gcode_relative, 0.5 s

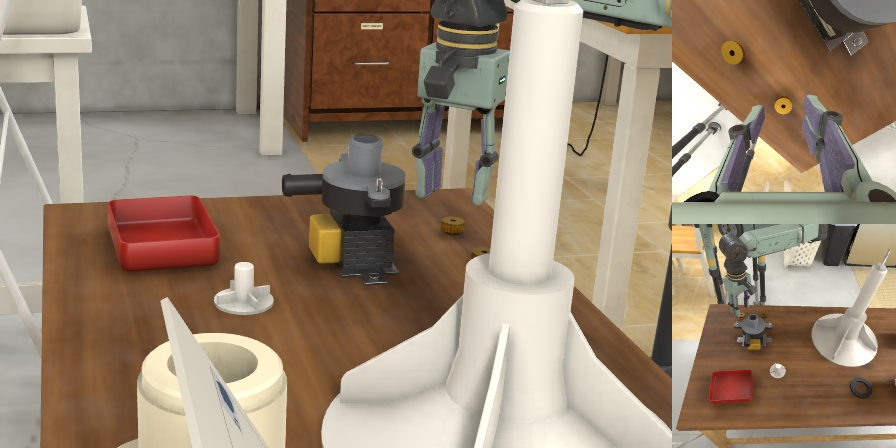R 571 -30 721, 0 0 -100, 60 -80 0, 47. Camera 1212 951 1106, -42 -83 -35, -90 44 4

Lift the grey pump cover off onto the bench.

G91 G1 X72.7 Y16.9 Z90.9 A0.1 B0.0 C-29.8 S47.0
